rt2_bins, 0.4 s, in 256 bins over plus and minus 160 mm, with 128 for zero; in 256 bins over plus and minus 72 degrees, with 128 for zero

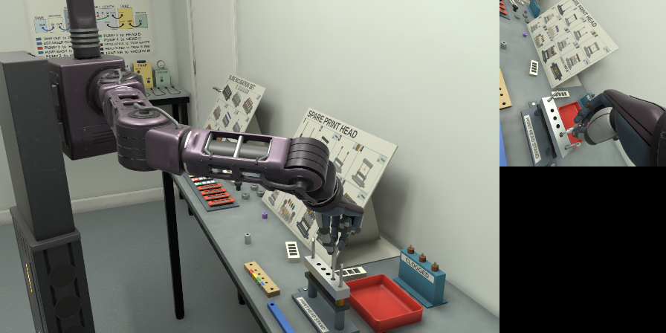R 236 -645 159, 2 -2 -100, 97 26 2, 5, tips 12 30 105, 20 47 105, 5 49 106, -9 36 48, -18 35 43. Base. Camera -289 -1178 559, 53 79 -33, 82 -57 -3

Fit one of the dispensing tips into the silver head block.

0 128 129 116 128 128 128 255 128 128 128 128 128 128 128 128 128 128 128 128 128 128 128 128 128 128
